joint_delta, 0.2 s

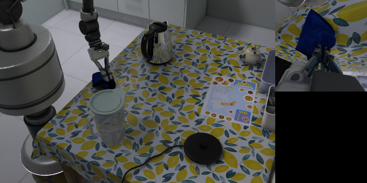R joints 0 65 124 -99 34 15, 345 -143 35, -4 -55 -83, 100 -7 0, 5. Torso joints 126. Camera -107 -1174 949, 38 63 -68, 83 -56 -6

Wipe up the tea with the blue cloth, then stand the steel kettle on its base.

R487505473533493458495
